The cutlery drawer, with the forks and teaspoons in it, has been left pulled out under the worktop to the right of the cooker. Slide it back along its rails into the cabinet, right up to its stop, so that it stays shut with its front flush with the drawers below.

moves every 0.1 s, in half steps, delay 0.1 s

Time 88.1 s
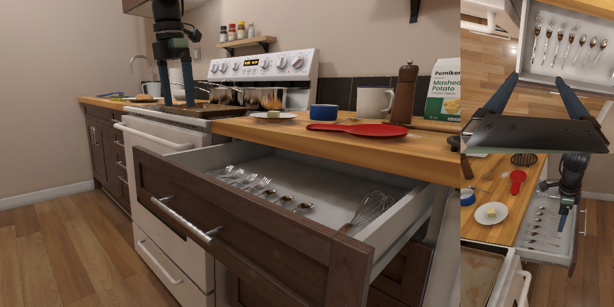C515 R468513412508600504572497431080e493444340

hold
Re488518495
Re469544487
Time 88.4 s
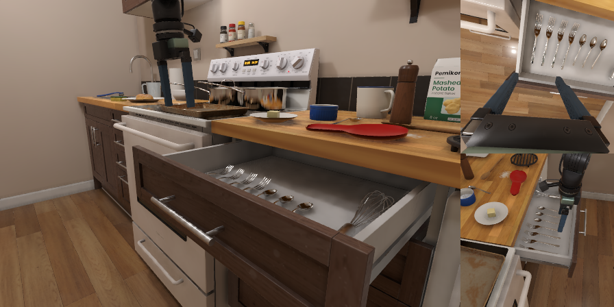C515 R468513412508600504572497431080e493444340

Re453558484
Re447558486
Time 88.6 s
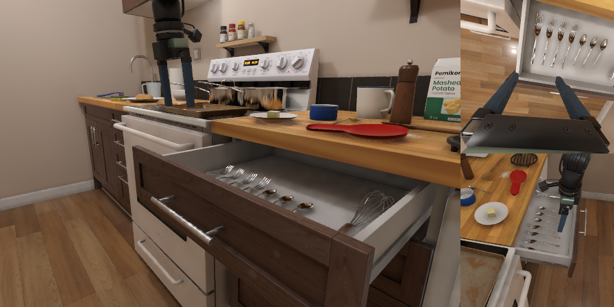C515 R468513412508600504572497431080e489449339

Re445554490
Re442550493
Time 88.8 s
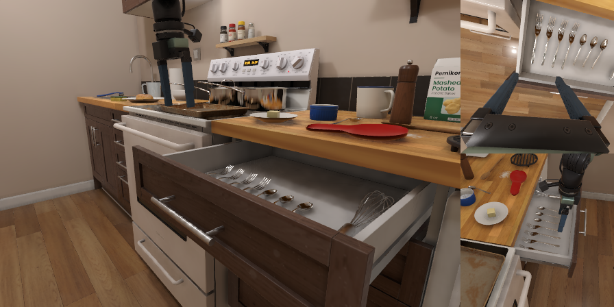C515 R468513412508600504572497431080e484456337

Re440544497
Re438540499
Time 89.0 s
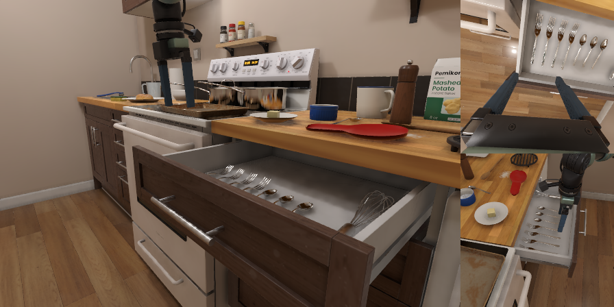C515 R468513412508600504572497431080e477461336

Re438536503
Re439532505
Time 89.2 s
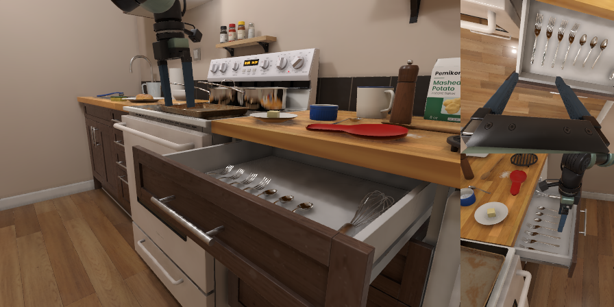C515 R468513412508600504572497431080e470466336

Re443526508
Re445520510
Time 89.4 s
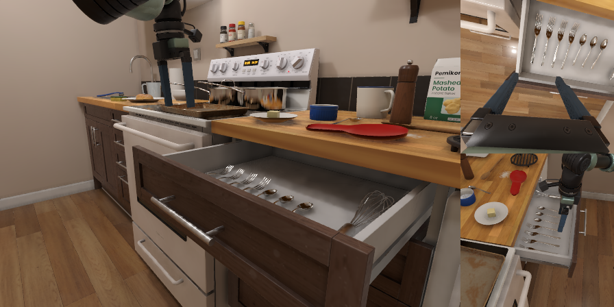C515 R468513412508600504572497431080e464469336

Re449516510
Re455514510
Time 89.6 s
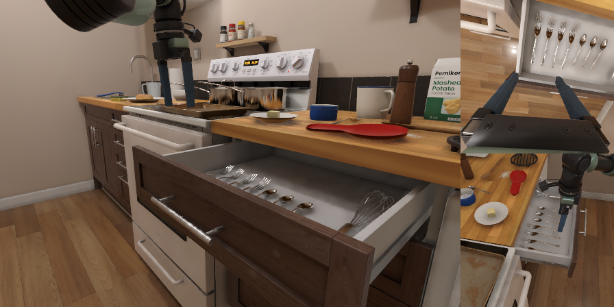C515 R468513412508600504572497431080e457472337

Re461510509
Re467506509
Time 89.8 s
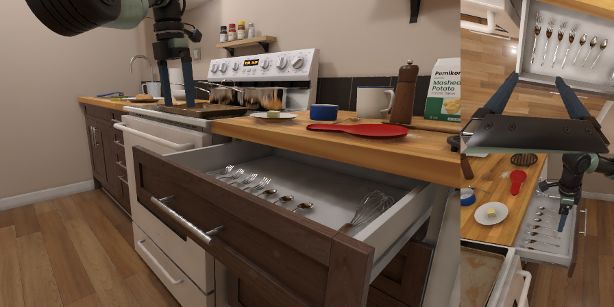C515 R468513412508600504572497431080e452473338

Re471504508
Re475504506
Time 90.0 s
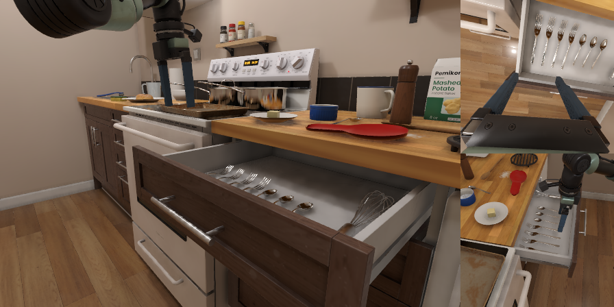C515 R468513412508600504572497431080e449474339

Re477504506
hold
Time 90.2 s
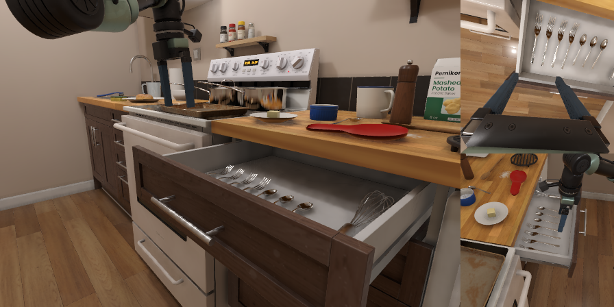C515 R468513412508600504572497431080e446474340

Re484502505
R500500500
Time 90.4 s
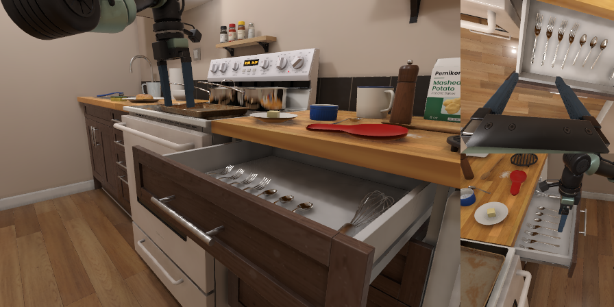C515 R468513412508600504572497431080e444475341

R498500500500500500460e484500505
R502500500502528502460e488500505
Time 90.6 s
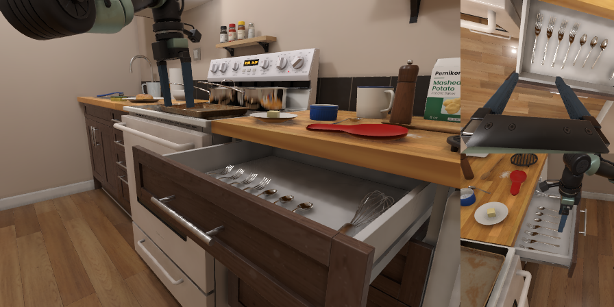C515 R468513412508600504572497431080e442475341

R498502502506570502460
R500506494510574499460
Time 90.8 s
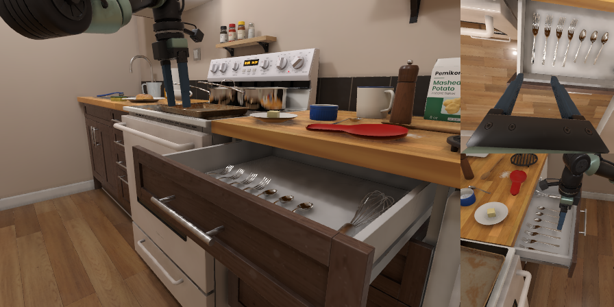C515 R468513412508600504560499420052e441475342

R501512482513544493460
R502518472515526489470
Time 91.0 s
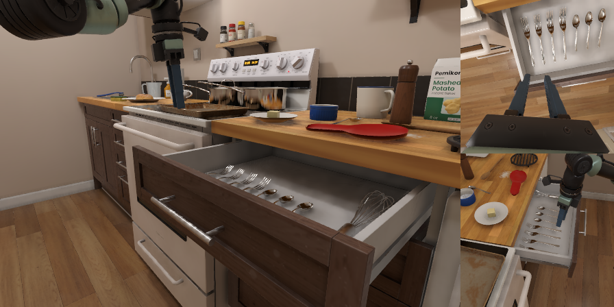C515 R468514411510599506538502408023e440475341

R502520470517526487500
R502518470517530489500
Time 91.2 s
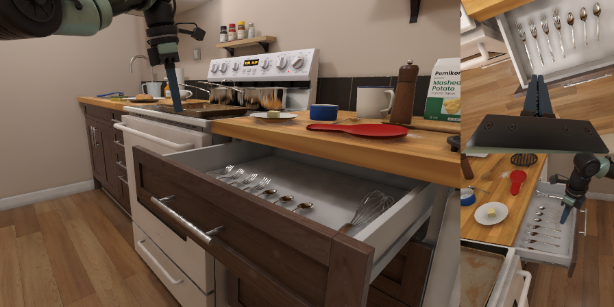C515 R468516407515598511530506405000e435476335

R500516470517532491500
R500516470517532493500
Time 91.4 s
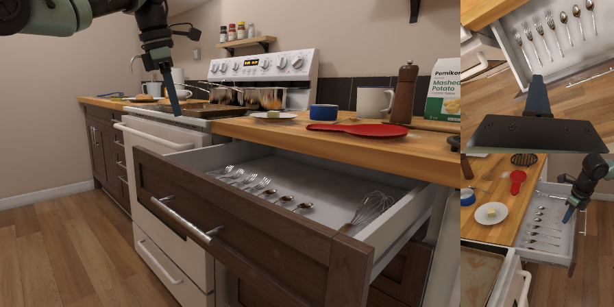C515 R469518404521597515518512402000e430477329

R501516468517532493500
R499516466516534495500
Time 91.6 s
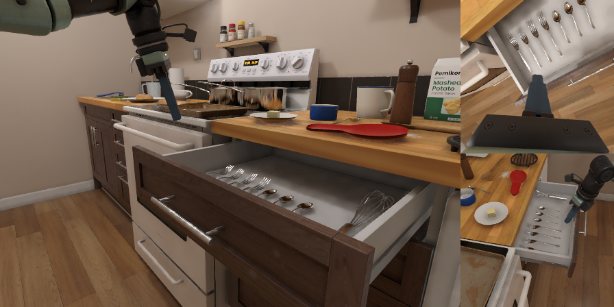C515 R469519401525595519506518402000e425476323

R499514466516534497500e464488451
R499512466516532501500
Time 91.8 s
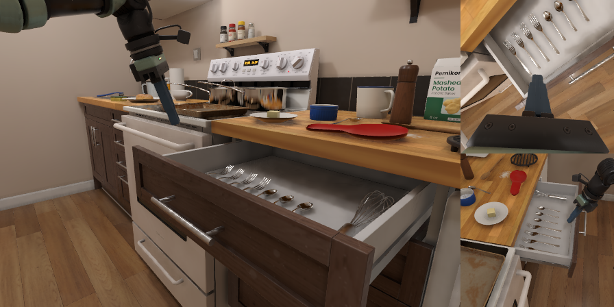C515 R468521397529593521494524403000e420475317

R497512466516532503500
R497512464514534505500
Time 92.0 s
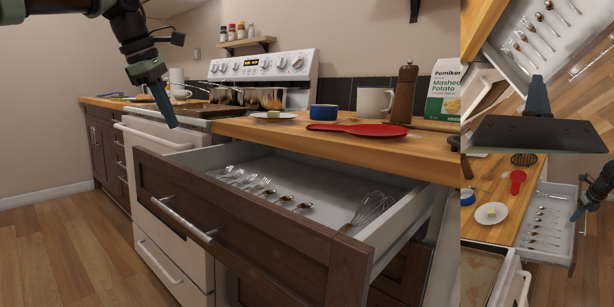C515 R468522393531592524482530406000e416473312

R497512464513534507500
R497510464513534507500
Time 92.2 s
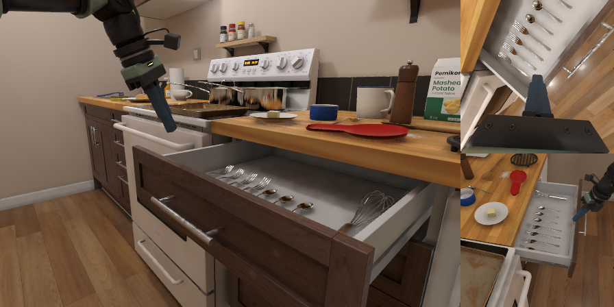C515 R468524389532592524469534411000e412471309

R497510464511534507500
R497510464511534509500
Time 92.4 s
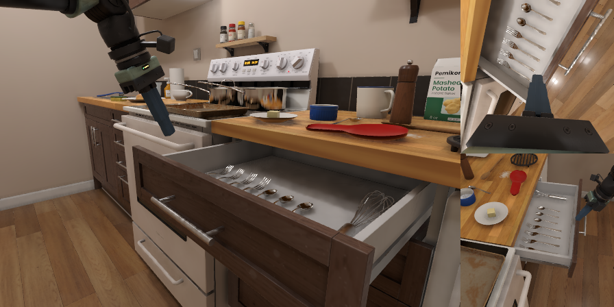C515 R468525385533591525456538418000e408469306

R497510464511534509500
R495510463511534509500
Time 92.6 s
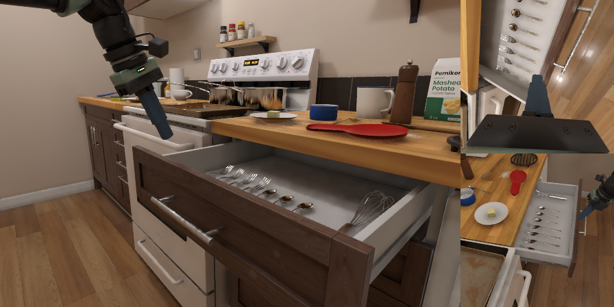C515 R467526381532591525445539427000e404467304

R495510463511534509500
R497510462511536509500
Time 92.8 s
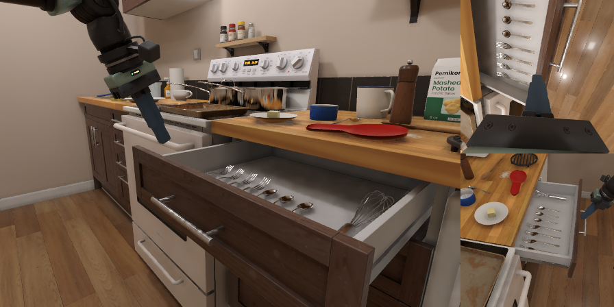C515 R467527377533591524434540436000e400465302

R497510462511534509500
R497510464513534509500e462476501
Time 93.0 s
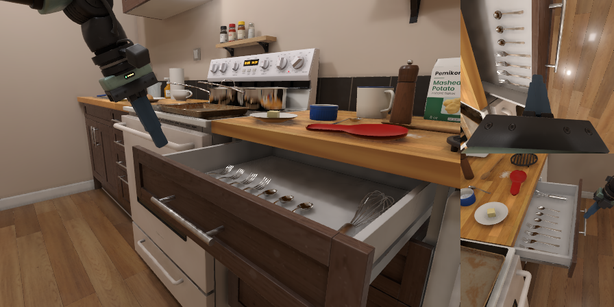C515 R466528372533591524425540448000e396462301

R497510464513534509500e461476505
R497510464511534509500
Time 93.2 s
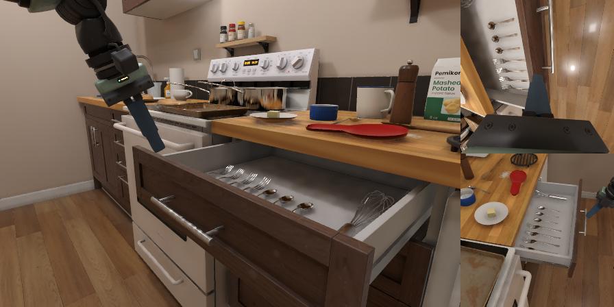C515 R466529368532591525417540461000e392460301

R495512463511534509500
R497514464511534509500
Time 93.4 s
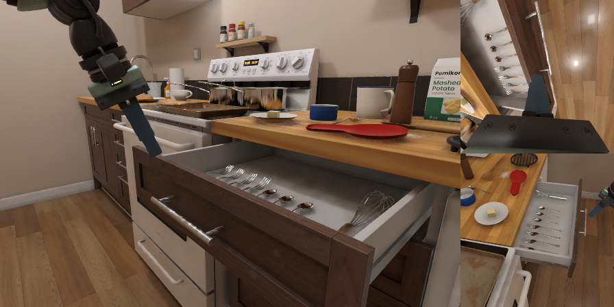C515 R466530364532591525412538474000e389457302

R497516466511534509500
R499516466511534509500
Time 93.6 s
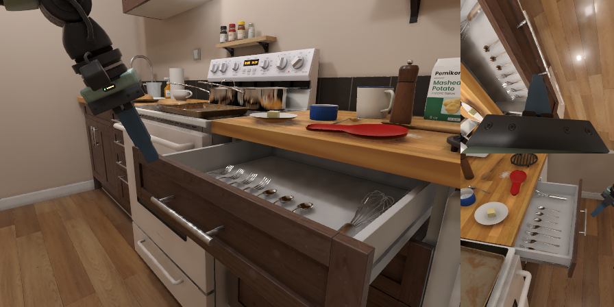C515 R465532360532591524408536487000e386455302

R497520466511534509500
R499522468511534509500
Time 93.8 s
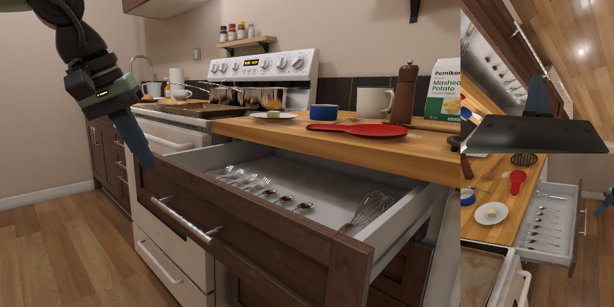C515 R465534356533591524406533501000e383454304

R498524472511534509500
R500528474513534509500
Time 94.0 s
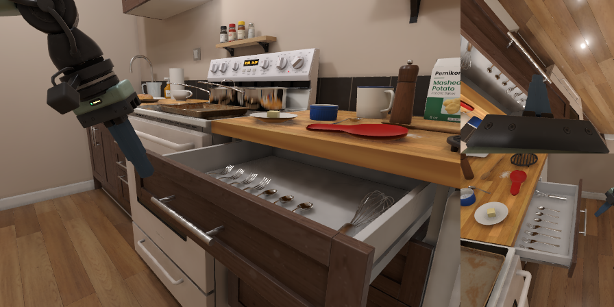C515 R465536353532591524406529515000e382453305

R502530476513534509500
R503532482511534509500e495506532
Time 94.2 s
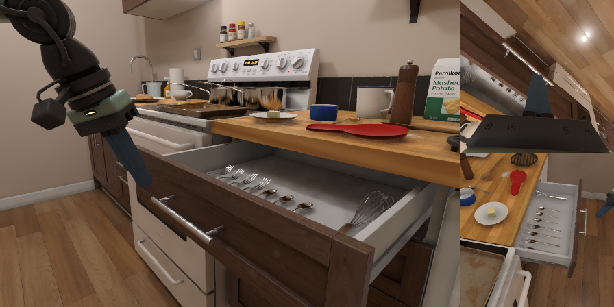C515 R465540350532591525408525529000e381452307

R503536486511534509500e497510536
R503536490511534509500
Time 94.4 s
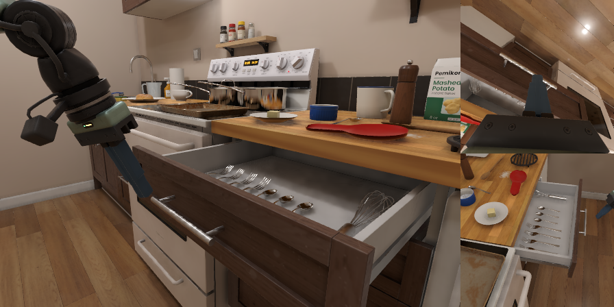C515 R465544348532591525412520542000e380453310

R505536492511534509500
R506538496511534509500
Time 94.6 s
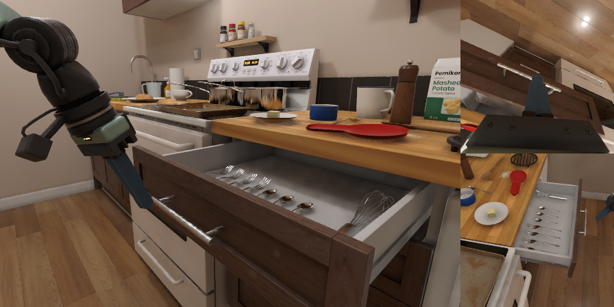C515 R466548347532591524417515554000e380454314

R504538498511534509500
R504536500511530507500
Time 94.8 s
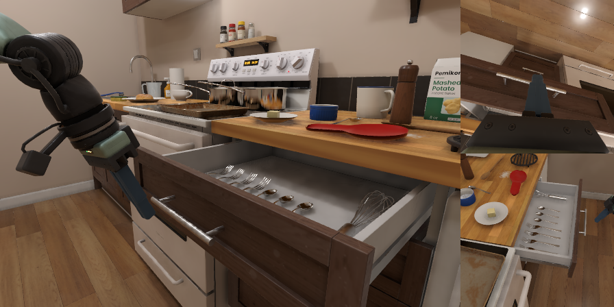C515 R466552347532591524425509565000e381456317

R504534500507522507500
R504522500504514504500
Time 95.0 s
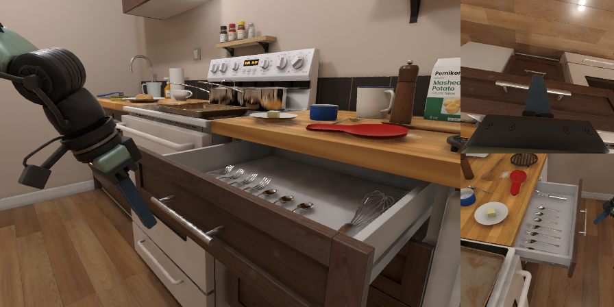C515 R467556347533591524432505573000e383458320

R502508500
R500502500
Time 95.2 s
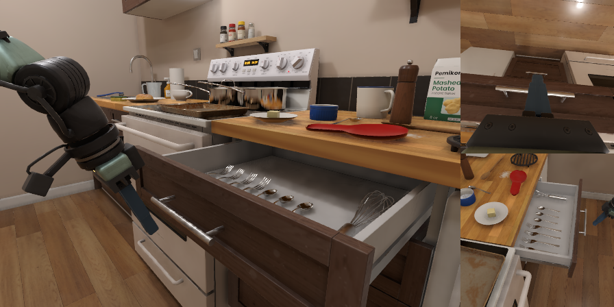C515 R467558347533591524435503576000e384459321

R500500502500500500500
hold
R508502505502500500500
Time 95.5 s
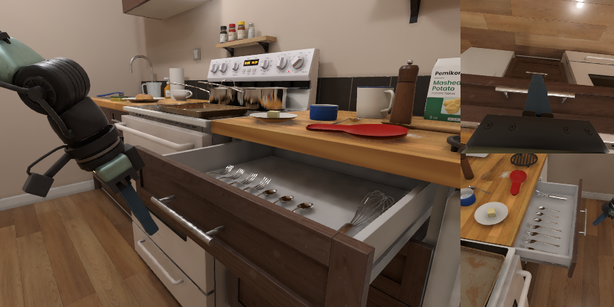C515 R467558347533591524435503576000e384459322

R517508511502500498500
R528510520502500496500
